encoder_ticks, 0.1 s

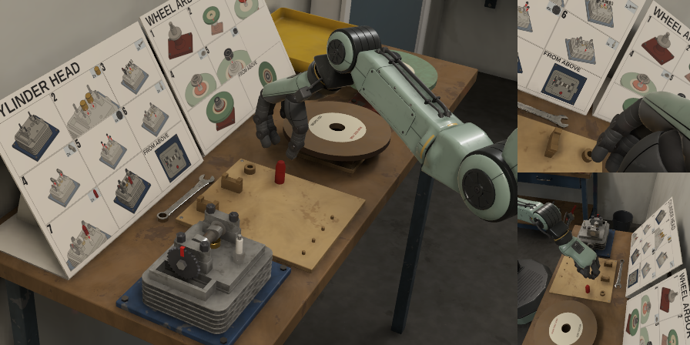R joints 10 26 79 6 -68 -9, 751 -79 106, 1 1 -100, 100 -3 1, 35, tips 20 28 149, 31 82 150, 8 82 150, -13 48 80. Torso joints 774. Camera -163 904 918, 59 -60 -55, -69 -72 5
2164,2349,2945,2120,1271,1947,35,20,28,149,31,82,150,8,82,150,-13,48,80,774

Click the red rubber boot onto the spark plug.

2181,2375,2875,2123,1316,1928,35,20,28,148,31,82,150,8,82,150,-14,48,80,774
